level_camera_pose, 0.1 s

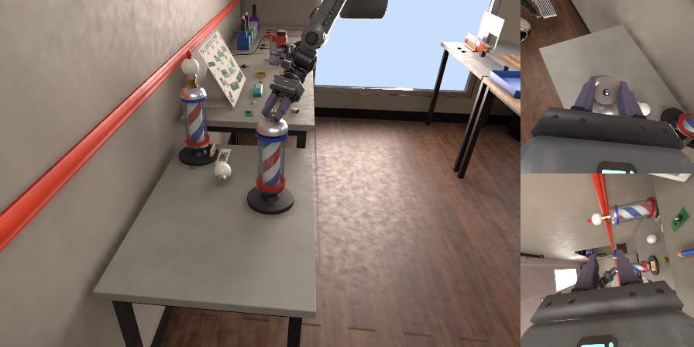R 61 492 1747, -66 0 -75, 0 100 0, 34. L 38 485 1107, -50 66 -56, -74 0 67, 40. Base. Camera 822, 0 54 84, 100 0 0
R515623687434500425500600500034 L509621527450566444426500567040 B500500500

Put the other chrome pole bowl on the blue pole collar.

L509622527450566444426500567030
